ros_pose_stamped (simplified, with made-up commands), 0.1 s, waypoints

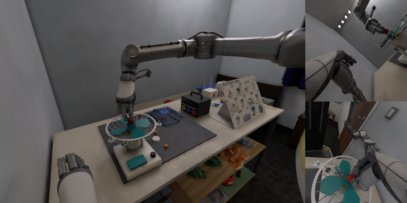R 623 -15 216, 2 -2 -100, -57 82 -2, 12, tips 17 38 133, 26 66 136, 7 65 135, -11 44 71. L 543 256 158, 81 -3 -59, -56 28 -78, 104, tips 9 10 133, 25 -112 135, 7 -113 135, -11 -113 131. Base. Camera 210 315 507, 60 -69 -39, -76 -65 -1
right_pose: {position: {x: 0.6226, y: -0.0150, z: 0.2164}, orientation: {x: -0.296, y: 0.955, z: -0.011, w: 0.006}}
right_gripper: {position: 0.0119}
right_thumb: {thumb_x: 0.0165, thumb_y: 0.0376, thumb_z: 0.1331}
right_index: {index_x: 0.0258, index_y: 0.0659, index_z: 0.1357}
right_middle: {middle_x: 0.0066, middle_y: 0.0655, middle_z: 0.1348}
right_ring: {ring_x: -0.0108, ring_y: 0.0439, ring_z: 0.0711}
left_pose: {position: {x: 0.5429, y: 0.2565, z: 0.1575}, orientation: {x: -0.528, y: 0.718, z: -0.281, w: 0.356}}
left_gripper: {position: 0.1037}
left_thumb: {thumb_x: 0.0088, thumb_y: 0.0099, thumb_z: 0.1331}
left_index: {index_x: 0.0249, index_y: -0.1124, index_z: 0.1349}
left_middle: {middle_x: 0.0065, middle_y: -0.1126, middle_z: 0.1353}
left_ring: {ring_x: -0.0114, ring_y: -0.1132, ring_z: 0.1313}
base: {forward: 0.0000, left: 0.0000, turn_left: 0.000}

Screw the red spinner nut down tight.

right_pose: {position: {x: 0.6220, y: -0.0174, z: 0.2047}, orientation: {x: -0.061, y: 0.998, z: -0.003, w: 0.002}}
right_gripper: {position: 0.0000}
right_thumb: {thumb_x: 0.0165, thumb_y: 0.0424, thumb_z: 0.1323}
right_index: {index_x: 0.0248, index_y: 0.0616, index_z: 0.1347}
right_middle: {middle_x: 0.0066, middle_y: 0.0635, middle_z: 0.1338}
right_ring: {ring_x: -0.0108, ring_y: 0.0439, ring_z: 0.0681}
left_pose: {position: {x: 0.5438, y: 0.2564, z: 0.1566}, orientation: {x: -0.528, y: 0.718, z: -0.280, w: 0.356}}
left_middle: {middle_x: 0.0065, middle_y: -0.1125, middle_z: 0.1353}
base: {forward: -0.0005, left: -0.0002, turn_left: 0.000}
